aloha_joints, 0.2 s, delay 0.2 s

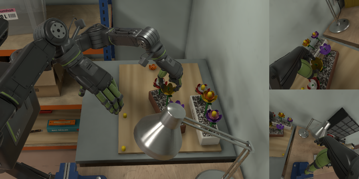R joints 146 20 -95 92 -74 100 -97, 401 -50 396, 0 0 -100, 97 -25 0, 96, tips 15 -12 123, 21 106 124, 4 106 125, -13 107 122, -28 104 102. L joints 88 45 -64 85 71 -81 23, 596 244 178, -3 0 -100, -97 23 3, 22, tips 15 -20 124, 15 -70 125, 7 -44 67, -10 -41 59, -21 -40 54. Torso joints 382. Base. Camera 567 -610 998, -9 71 -70, 99 13 0
[1.529, 0.786, -1.118, 1.476, 1.243, -1.419, 0.404, 0.23, 0.015, -0.020, 0.124, 0.015, -0.070, 0.125, 0.007, -0.044, 0.067, -0.010, -0.041, 0.059, -0.021, -0.040, 0.054, 2.553, 0.355, -1.656, 1.604, -1.294, 1.738, -1.698, 1.00, 0.015, -0.012, 0.123, 0.021, 0.106, 0.124, 0.004, 0.106, 0.125, -0.013, 0.107, 0.122, -0.028, 0.104, 0.102, 0.382, 0.000, 0.000, 0.000]

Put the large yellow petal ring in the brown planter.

[1.528, 0.786, -1.118, 1.475, 1.243, -1.418, 0.404, 0.35, 0.015, -0.014, 0.124, 0.015, -0.081, 0.125, 0.007, -0.044, 0.074, -0.010, -0.040, 0.066, -0.021, -0.040, 0.058, 2.553, 0.355, -1.656, 1.604, -1.295, 1.738, -1.699, 1.00, 0.015, -0.012, 0.123, 0.021, 0.106, 0.124, 0.004, 0.106, 0.125, -0.013, 0.107, 0.122, -0.028, 0.104, 0.102, 0.382, 0.000, 0.000, 0.000]
